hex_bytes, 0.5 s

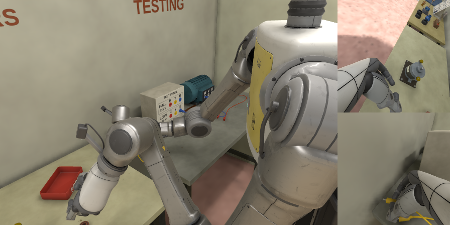R -295 616 1057, -51 83 23, 43 1 90, 0, tips 18 40 122, 19 62 123, 7 48 69, -11 45 61. L -246 424 421, -63 57 53, 16 -58 80, 9, tips 17 -33 122, 18 -69 123, 7 -47 80, -11 -44 71. Base. Camera 649, -2 45 90, 100 4 0

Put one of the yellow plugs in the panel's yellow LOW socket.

6228082C37A27EE885FF97F27E380A7F681B81480080D7F480080D7F67FF8017FC800800800E87800800800800800800800800800800800800800800800
